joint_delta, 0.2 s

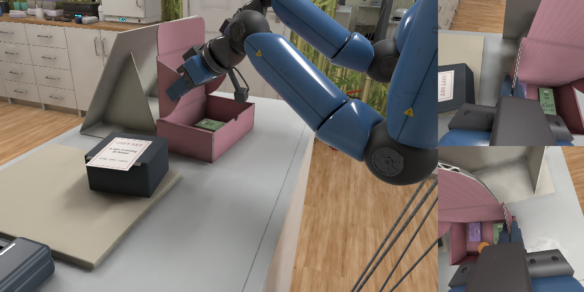R joints -24 25 97 -3 -90 5, 628 15 165, 51 16 -84, 31 -95 0, 6. L joints -4 -1 121 -10 -71 12, 572 224 148, 76 13 -64, 16 -99 0, 6. Torso joints 762. Base. Camera 19 720 381, 58 -68 -44, -75 -66 3

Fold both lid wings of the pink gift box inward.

R482459537465547541494 L469466499430568572494 B500500500
